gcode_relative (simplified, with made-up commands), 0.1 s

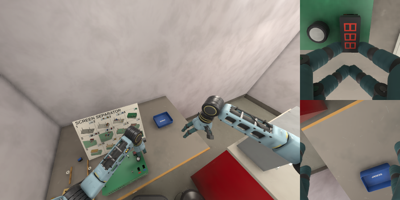R 418 -259 267, 0 0 -100, 0 100 0, 112, tips 19 -66 131, 19 66 131, -19 66 131, -19 -66 131. L 392 58 100, 4 -11 -99, 92 39 0, 16, tips 19 16 130, 19 -16 130, -19 -6 131, -19 4 131. Base. Head 0 43. Camera 136 -2 785, 73 0 -68, 0 -100 0

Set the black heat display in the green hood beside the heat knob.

T2 G91 G1 X-0.4 Y0.5 Z-1.3 A0.0 B0.0 C0.0 S0.9
